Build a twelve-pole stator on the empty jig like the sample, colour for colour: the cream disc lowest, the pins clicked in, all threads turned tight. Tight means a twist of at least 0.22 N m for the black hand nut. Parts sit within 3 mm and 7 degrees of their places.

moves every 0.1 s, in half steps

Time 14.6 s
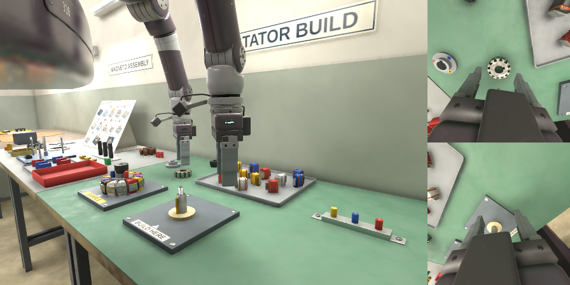C510 R503538369500600500517501401068e485425332 L468555457500600500530500405074e453436423

R569494478499414497500 L499542497
R569496478501412498500 L498520499
R569498478500412500500
R569498478498412499500 L499498497500498500500
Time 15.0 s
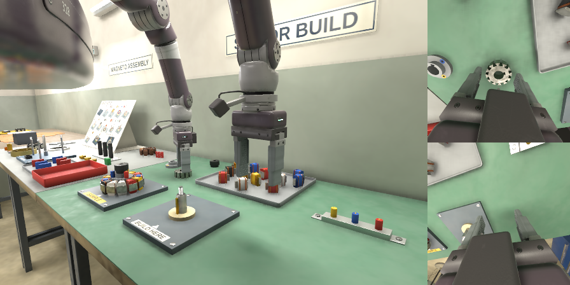C510 R518538365499600500573501431068e495426329 L468559457500600500530500405074e454442424

R569498478498412499500
R568498480501410498500
R568500480501412498500
R569500478499414497500
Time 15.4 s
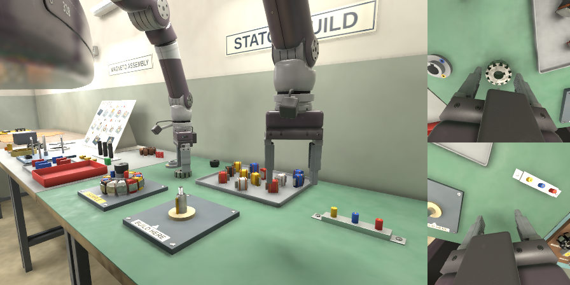C510 R533538361500600500599500490068e503430325 L468559457500600500531500405074e454442424

R569498478498420499500
R556498481500450500500
R540498486501480498500
R520498492
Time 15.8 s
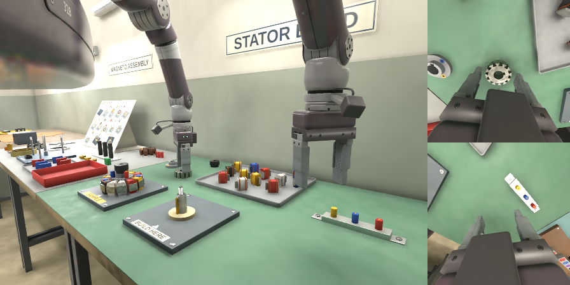C510 R544538358500600500598500521068e509434321 L469559457500600500531500405074e454442424

hold
hold
hold
L499498497
L499502497
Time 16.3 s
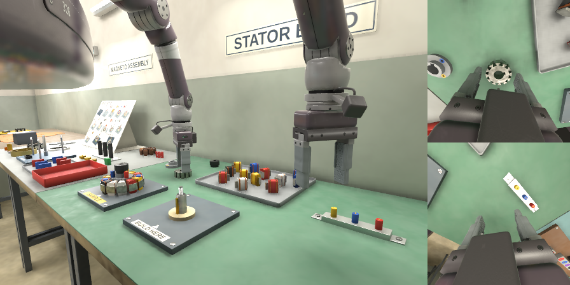C510 R544538358500600500598500520068e509434321 L468559457500600500531500405074e454442424

R499498497 L497506496
L497508496
L496508498
L498508499
